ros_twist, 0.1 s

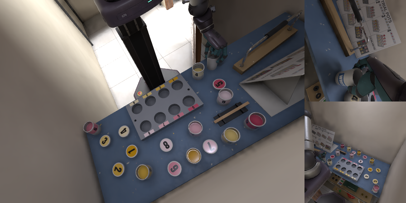R 356 256 72, 16 -30 -94, 88 48 0, 44, tips 15 15 125, 24 75 126, 6 73 125, -9 40 60, -20 38 54. Base. Camera 733 -88 697, -47 -2 -88, 43 87 -25

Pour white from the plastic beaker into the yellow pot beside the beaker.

twist: {linear: {x: -0.012, y: -0.022, z: 0.100}, angular: {x: 0.09, y: 0.03, z: 0.35}}
gripper: {position: 0.030}
thumb: {thumb_x: 0.000, thumb_y: 0.000, thumb_z: 0.000}
index: {index_x: 0.000, index_y: 0.000, index_z: 0.000}
middle: {middle_x: 0.000, middle_y: 0.000, middle_z: 0.000}
ring: {ring_x: 0.000, ring_y: 0.000, ring_z: 0.000}
little: {little_x: 0.000, little_y: 0.000, little_z: 0.000}
cmd_vel: {linear: {x: 0.000, y: 0.000}, angular: {z: 0.00}}
